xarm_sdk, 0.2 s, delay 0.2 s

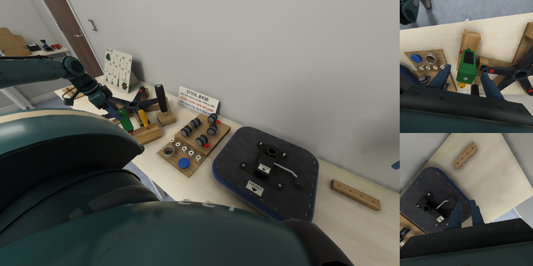R 504 -243 312, 10 -5 -99, -47 -88 -1, 20. L 255 634 228, 26 -9 -96, 34 94 0, 70. Base. Head 37 46. Camera 94 48 589, 56 42 -72, 60 -80 0
right.set_servo_cartesian([503.5, -243.5, 312.5, -179.7, -6.4, -28.1])
right.set_gripper_position(151)
left.set_servo_cartesian([255.3, 634.1, 227.6, 179.9, 15.9, 160.4])
left.set_gripper_position(541)
base.move(0.0, 0.0, 0.0)
head.move(36.8, 45.7)

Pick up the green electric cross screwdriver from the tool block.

right.set_servo_cartesian([503.4, -243.6, 312.5, -179.7, -6.4, -28.1])
left.set_servo_cartesian([274.0, 630.1, 180.3, 179.4, 16.3, 160.2])
left.set_gripper_position(458)
base.move(0.2, 0.2, 0.0)
